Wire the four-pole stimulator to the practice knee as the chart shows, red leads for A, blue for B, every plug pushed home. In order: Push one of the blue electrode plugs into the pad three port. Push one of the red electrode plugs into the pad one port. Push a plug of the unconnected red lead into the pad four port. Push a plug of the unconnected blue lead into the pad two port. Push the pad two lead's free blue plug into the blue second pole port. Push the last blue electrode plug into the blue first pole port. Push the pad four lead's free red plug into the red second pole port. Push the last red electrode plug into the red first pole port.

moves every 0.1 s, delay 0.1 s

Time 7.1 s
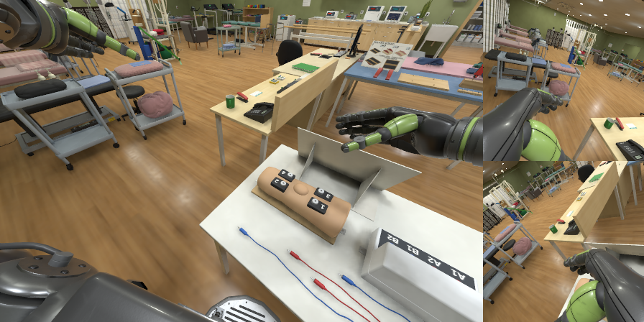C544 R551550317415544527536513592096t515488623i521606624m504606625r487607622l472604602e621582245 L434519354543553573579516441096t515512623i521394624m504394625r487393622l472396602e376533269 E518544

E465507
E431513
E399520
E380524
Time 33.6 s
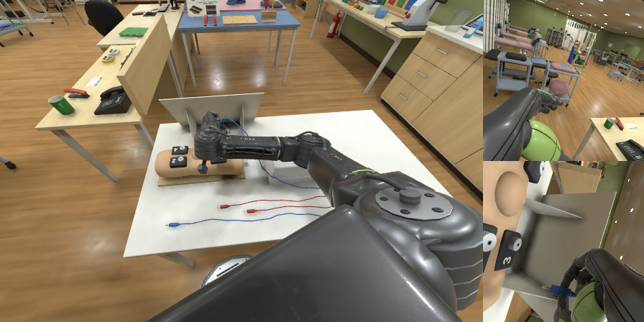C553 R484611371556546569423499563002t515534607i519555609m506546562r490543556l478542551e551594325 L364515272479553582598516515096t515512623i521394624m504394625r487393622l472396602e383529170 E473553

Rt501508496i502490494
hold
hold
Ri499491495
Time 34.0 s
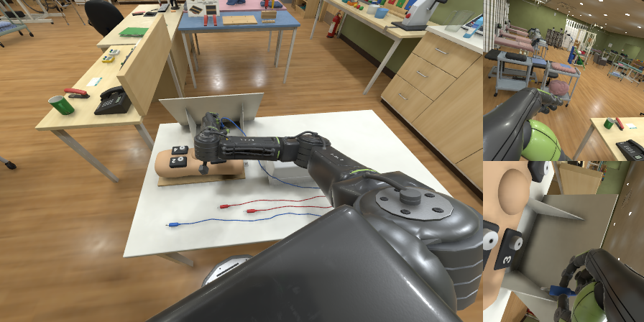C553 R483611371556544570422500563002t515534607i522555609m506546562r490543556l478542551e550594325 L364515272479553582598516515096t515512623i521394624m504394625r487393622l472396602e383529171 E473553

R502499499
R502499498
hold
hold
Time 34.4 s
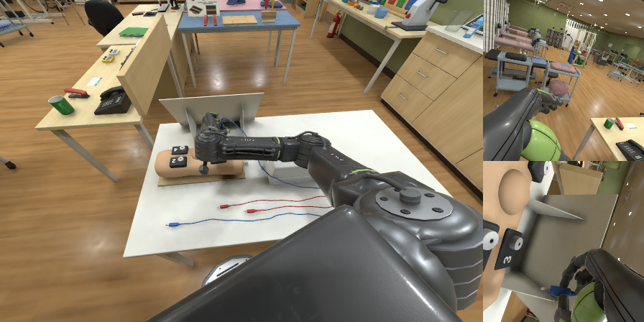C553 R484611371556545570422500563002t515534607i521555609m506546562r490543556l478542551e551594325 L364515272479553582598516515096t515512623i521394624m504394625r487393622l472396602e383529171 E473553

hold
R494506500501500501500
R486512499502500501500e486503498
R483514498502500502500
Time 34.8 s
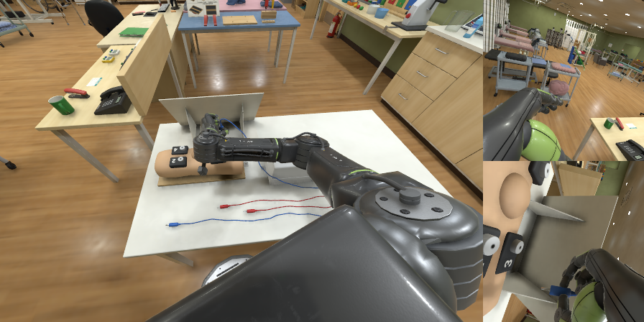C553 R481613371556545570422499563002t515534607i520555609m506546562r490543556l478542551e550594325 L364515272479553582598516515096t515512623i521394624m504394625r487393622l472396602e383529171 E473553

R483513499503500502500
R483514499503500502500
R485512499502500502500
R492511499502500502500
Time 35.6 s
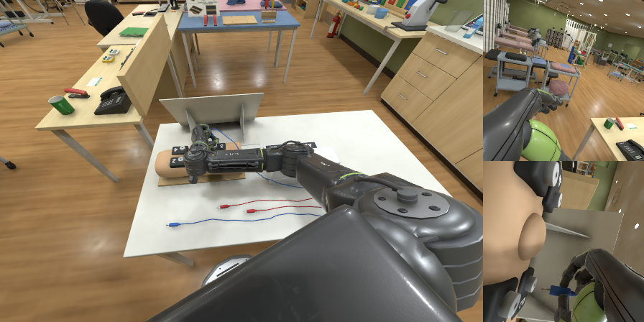C553 R472623370554543573422491562002t515534607i520555609m506546562r490543556l478542551e541599322 L364516272479553582598516515096t515512623i521394624m504394625r487393622l472396602e383529171 E473553

R501499499
hold
hold
R501502500
R501505500
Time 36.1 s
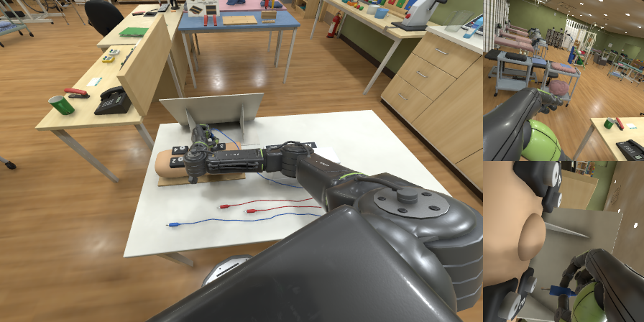C553 R472623370553543573422491562002t515534607i520555609m506546562r490543556l478542551e541599321 L364516272479553582598516515096t515512623i521394624m504394625r487393622l472396602e383529171 E473553

R501505499
R501503499
R501502500
R501502500
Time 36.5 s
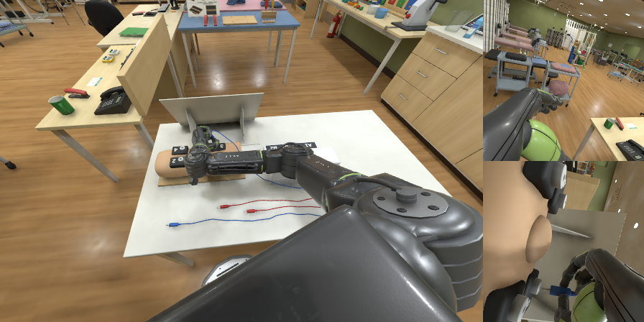C553 R472625370553543573422491562002t515534607i520555609m506546562r490543556l478542551e541600321 L364516272479553582598516515096t515512623i521394624m504394625r487393622l472396602e383529171 E473553

R501502500
R502502500
hold
R502501499t501509495i500490494
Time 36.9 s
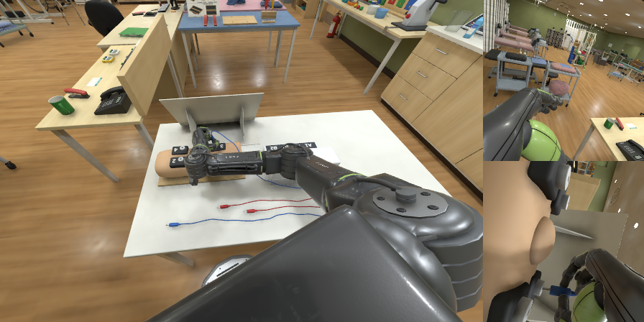C553 R472627371553543573422491562002t515534607i520555609m506546562r490543556l478542551e541600321 L364516272479553582598516515096t515512623i521394624m504394625r487393622l472396602e383529171 E473553

Rt502510494i501488493
Rt502512493i502486491
Rt503514492i504484489
Rt503518489i504481486m500499501
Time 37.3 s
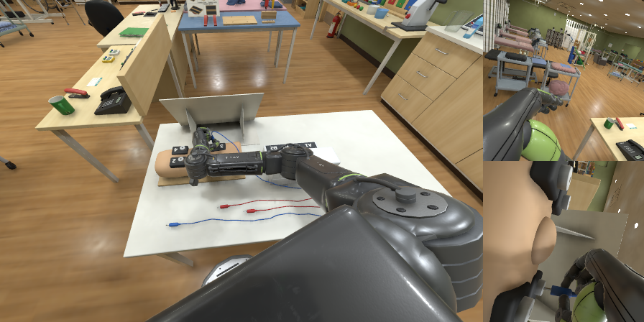C553 R472627370553543573422491562002t514534607i518556609m506546562r490543556l478542551e541600321 L364516272479553582598516515096t515512623i521394624m504394625r487393622l472396602e383529171 E473553

R502501499t505523484i506477481
R503502498i506476480
R504504498t505524484
R503506498
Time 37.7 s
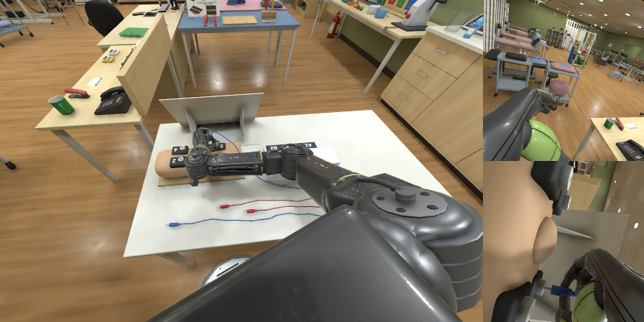C553 R472627370553543573422491562001t514534606i519556609m506545563r490543556l478542551e541601320 L364516272479553582598516515096t515512623i521394624m504394625r487393622l472396602e383529171 E473553

R503507498
R503507498
R503507498
R503507498
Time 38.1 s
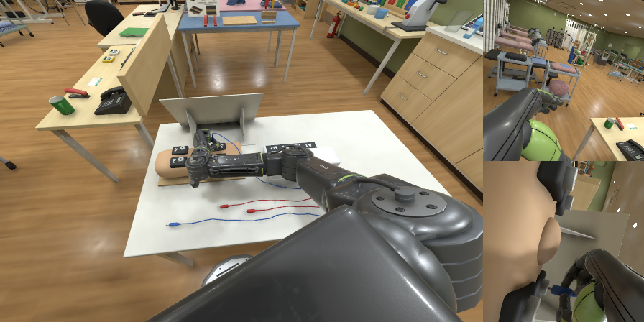C553 R472628370553542573422490562000t513535606i518556609m506545563r490543556l478542551e541601320 L364516272479553582598516515096t515512623i521394624m504394625r487393622l472396602e383529171 E473553

hold
hold
R503506499
hold
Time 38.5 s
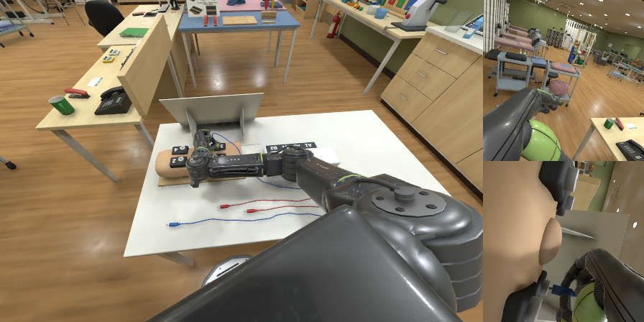C553 R472629370553543573422490562000t513535606i518556609m506545563r490543556l478542551e541601320 L364516273479553582598516515096t515512623i521394624m504394625r487393622l472396602e383529171 E473553

hold
R503504498
R503503497
R503505496
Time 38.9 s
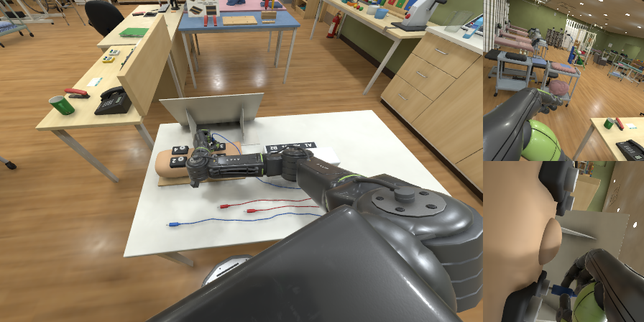C553 R472629370553543573422490562000t513535606i518556609m506545563r490543556l478542551e541601320 L364516273479553582598516515096t515512623i521394624m504394625r487393622l472396602e383529171 E473553

R504508495
R504509495
R504510496
R504510497t505522486
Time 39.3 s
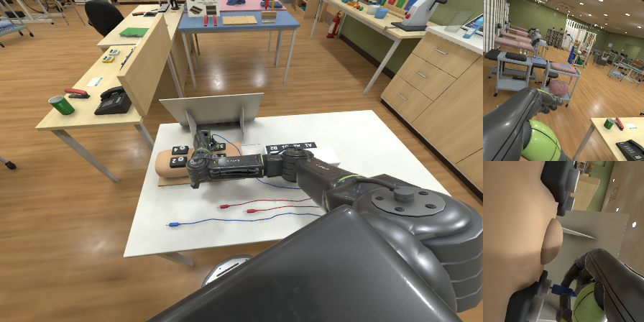C553 R472629369553542573423489562000t513535606i518556609m506545563r490543556l478542551e541602320 L364516272479553582598516515096t515512623i521394624m504394625r487393622l472396602e383529171 E473553

R504509499t507523485i506475481
R504507500
R505506501
hold
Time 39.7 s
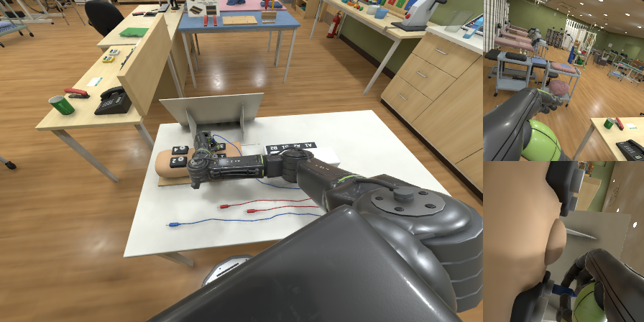C553 R472630370553543573422489562000t513535606i518556609m506545563r490543556l478542551e542602320 L364516272479553582598516515096t515512623i521394624m504394625r487393622l472396602e383529171 E473553

hold
R504506499
R504506498e499499501
hold
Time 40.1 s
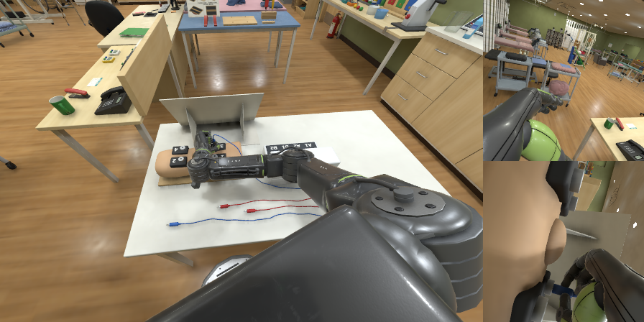C553 R473630370553543573422490562000t513535606i518556609m506545563r490543556l478542551e542602320 L364516273479553582598516515096t515512623i521394624m504394625r487393622l472396602e383529171 E473553

hold
R504506498
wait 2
R502502499
R501499501
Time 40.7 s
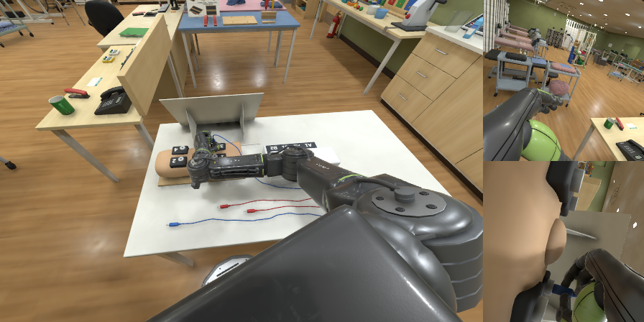C553 R473630369553543573422490562000t513535606i518556609m506545563r490543556l478542551e542601320 L364516273479553582598516515096t515512623i521394624m504394625r487393622l472396602e383529171 E473553

R501498501
hold
R502501500
R502503499t505522486i505478484
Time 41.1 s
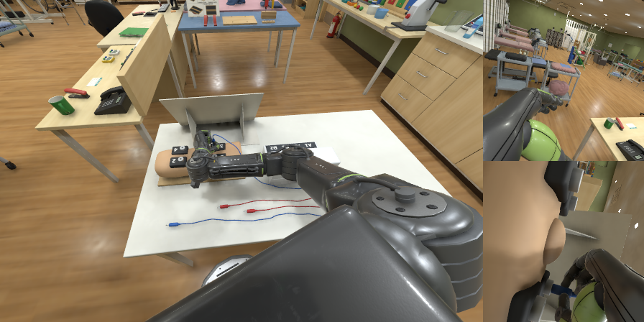C553 R472630370553543573422491562000t515535606i519556609m506545563r490543556l478542551e541601320 L364516272479553582598516515096t515512623i521394624m504394625r487393622l472396602e383529171 E473553

R503505500t506524484i506476481
R504507500
hold
R503507499
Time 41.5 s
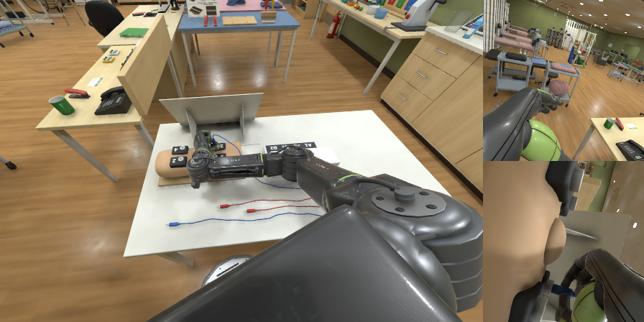C553 R472630370553542573422490562000t514535606i518556609m506545563r490543556l478542551e541601320 L364516273479553582598516515096t515512623i521394624m504394625r487393622l472396602e383529171 E473553

R503507498
R502507497
hold
hold
R503507498
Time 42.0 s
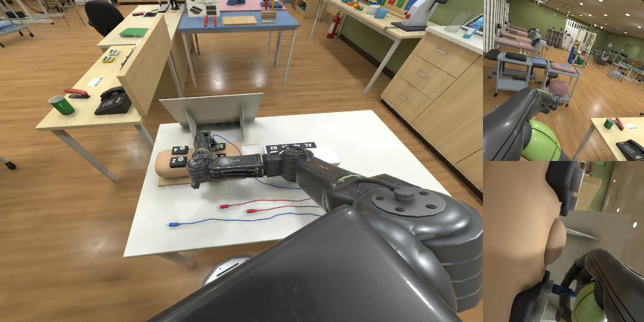C553 R472630370553542573422490562000t514535606i518556609m506545563r490543556l478542551e541602320 L364516273479553582598516515096t515512623i521394624m504394625r487393622l472396602e383529171 E473553

hold
R503507499
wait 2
R503505499t503513493i503486492
R503504499t500499500i500499500
R503502499t500498500i500502500
R503500499t500496500i500504499
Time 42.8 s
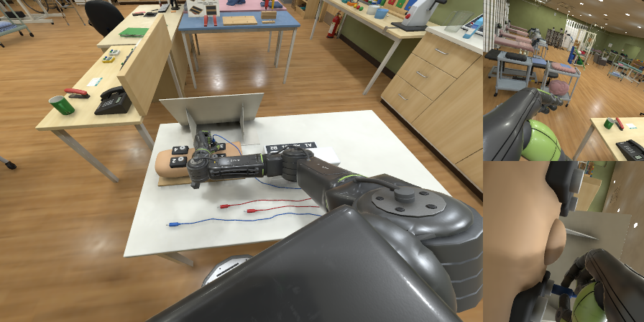C553 R472630369553543573422490562003t514534606i518558610m506545563r490543556l478542551e542602320 L364516273479553582598516515096t515512623i521394624m504394625r487393622l472396602e383529171 E473553

R502498498t501490500i499511499m500499503r500499502l500499501
R500495496t501487500i498515498m500500506r500496504l501497503
R496489493t502493500i498511499m500500506r500499505l500499504
R494484489500500501500i499503499m500500506r500499503l501498504
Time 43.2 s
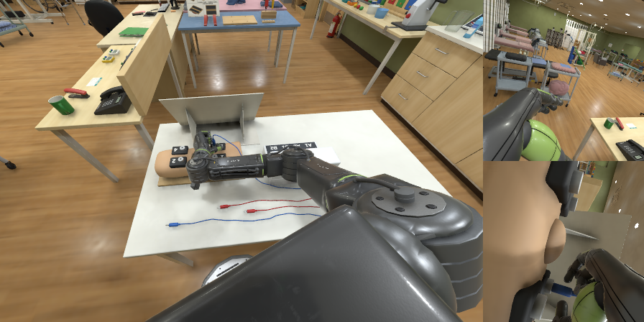C553 R472628368553543573422491562021t515522606i517572608m506544568r490541559l478540553e541601320 L364515272479553582598516515096t515512623i521394624m504394625r487393622l472396602e383529170 E473553

R497482483496502507500t502502500i500498500m500499505r500501505l501499505
R502484476492504514500m500499504
R508494466489506521500l500501503e509511492
R513505457486508525500r500500502l500500502e515518485
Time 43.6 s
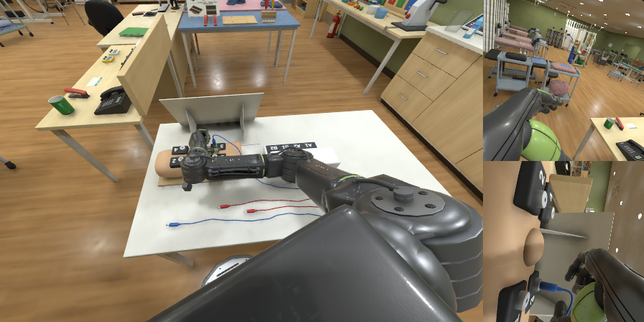C553 R471623359549556567426485566018t517524606i517570608m506543573r490541564l479539558e541602319 L364516272479553582598516515096t515512623i521394624m504394625r487393622l472396602e383529171 E473553

R516514455484509528500e521523478
R518518458483509529500r500499501e528524474
R519521463483509529500e533523472
R520521467482510529500r500499501e538519470
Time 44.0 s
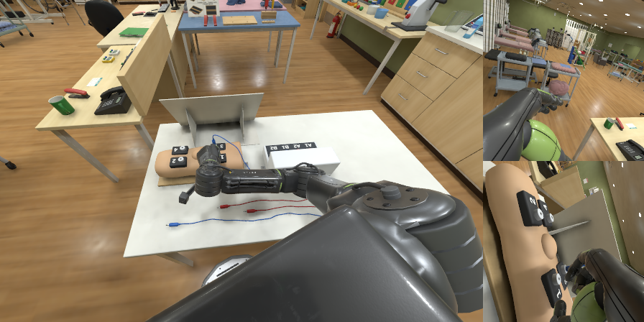C553 R478632338521589541447475581018t517524606i517570608m506543574r490541566l479539560e555613307 L364515272479553582598516515096t515512623i521394624m504394625r487393622l472396602e383529171 E473553

R521521469482510529500e544514467
R523521469481510529500e550508465
R525522469481511529500e555501463
R526521468481511528500e557494462
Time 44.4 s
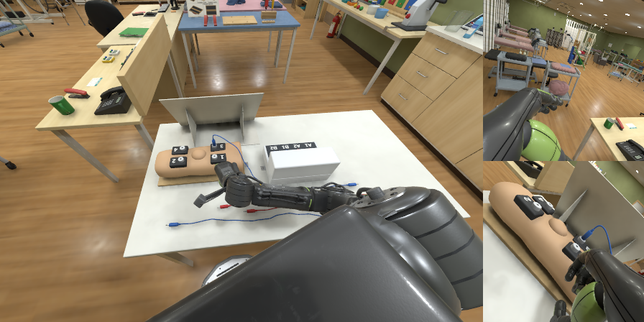C553 R485641324483598514470481594018t517524606i517570608m506543574r490540566l479539560e576617292 L364516272479553582598516515096t515512623i521394624m504394625r487393622l472396602e383529171 E473553

R525521468483510526500e554488462
R521522470485510523500e546485465
R513521478488508518500e530489472
R505519488491505512500
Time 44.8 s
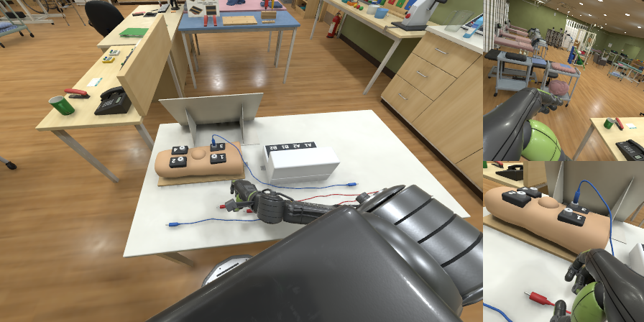C553 R492650311452588497487497599018t517524606i517570608m506543574r490540566l479539560e594612278 L364515272479553582598516515096t515512623i521394624m504394625r487393622l472396602e382529171 E473553

R501512495496502506500
R500504499499501502500
hold
hold
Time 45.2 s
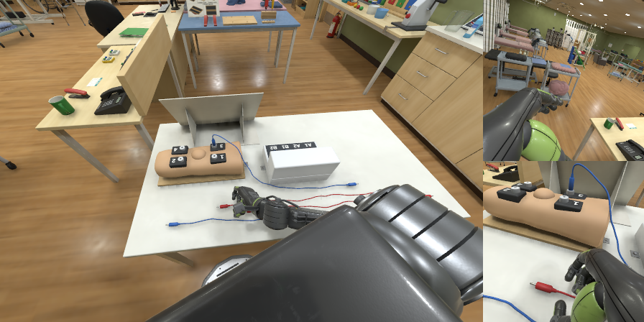C553 R492653309447585495490500599018t517524606i517570608m506543574r490540566l479539560e596612275 L364515272479553582598516515096t515512623i521394624m504394625r487393622l472396602e383529171 E473553

hold
hold
R500500501
hold
R500500501
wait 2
R494504503500499500500
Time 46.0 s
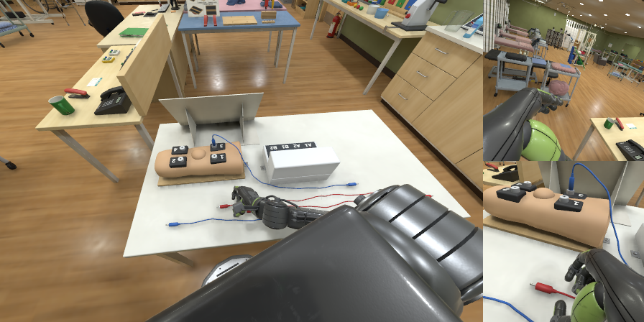C553 R492653310447585495490500599018t517524606i517570608m506543574r490540566l479539560e596612275 L364515272479553582598516515096t515512623i521394624m504394625r487393622l472396602e383529171 E473553

R487510505500498500500
R483513506500498500500
R483514505500498500500
R486514503
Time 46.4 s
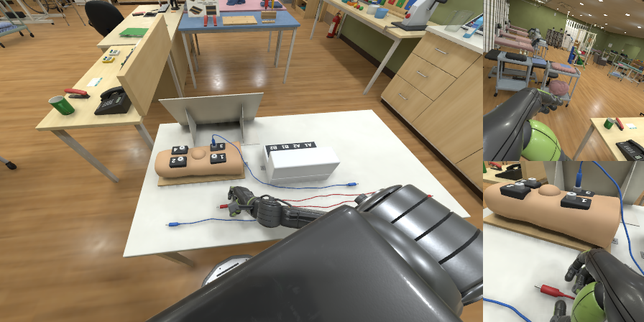C553 R487657311447585494488500599018t517524606i517570608m506543574r490540566l479539560e591615276 L364515272479553582598516515096t515512623i521394624m504394625r487393622l472396602e383529171 E473553

R491513501
R496511499
R498509499
hold
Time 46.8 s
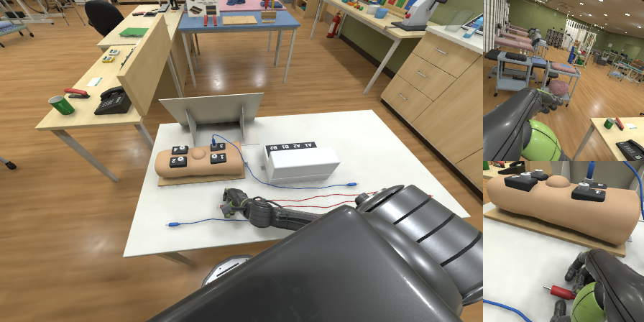C553 R482663312448585493486499599018t517524606i517570607m506543574r490540566l479539560e586619275 L364515272479553582598516515096t515512623i521394624m504394625r487393622l472396602e383529171 E473553

hold
R501503500t499499501
hold
hold
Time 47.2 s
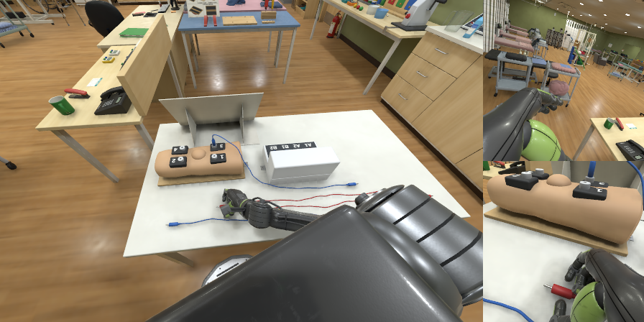C553 R482663312447585493486499599017t517524606i517570607m506543574r490540566l479539560e586619275 L364515272479553582598516515096t515512623i521394624m504394625r487393622l472396602e383529171 E473553

Rt499499502i500501501
hold
Rt500504501i501496501
R501501500
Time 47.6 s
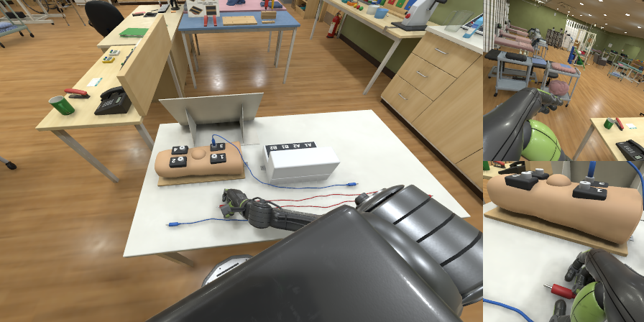C553 R482663312447585493486499599017t517524606i517570607m506543574r490540566l479539560e586619275 L364515272479553582598516515096t515512623i521394624m504394625r487393622l472396602e383529171 E473553

R501500500t500504500i500495500
Rt500503500i500495500
Ri500495500
R501499500t500502500i501495500
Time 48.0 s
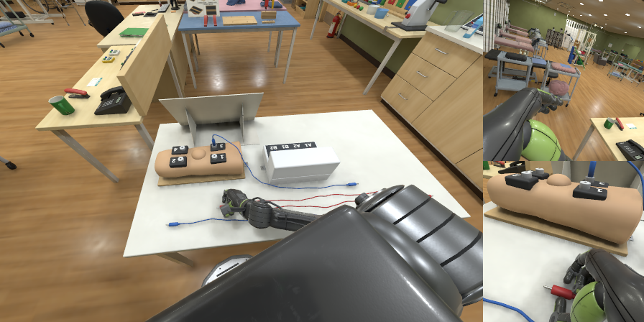C553 R482663312448585493486499599010t518529606i518564608m506543574r490540566l479539560e586619275 L364515272479553582598516515096t515512623i521394624m504394625r487393622l472396602e383529171 E473553

Rt500503500i501495500
Rt500503500i501495500
Rt499503500i500495500
Rt500501500i500499500
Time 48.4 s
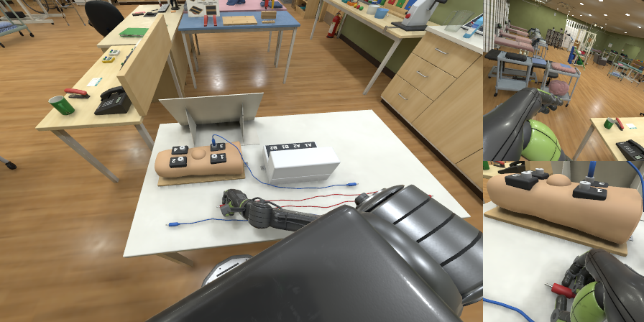C553 R482663312448585493486499599004t518532607i519558608m506543574r490540566l479539560e586619275 L364515272479553582598516515096t515512623i521394624m504394625r487393622l472396602e383529171 E473553

Rt500504498i500495498r500500499l500501499
Rt501509496i502491495m500500497r500500497l501500498
Rt501512494i502488493l501500497
Rm500500497r500500497l501500497
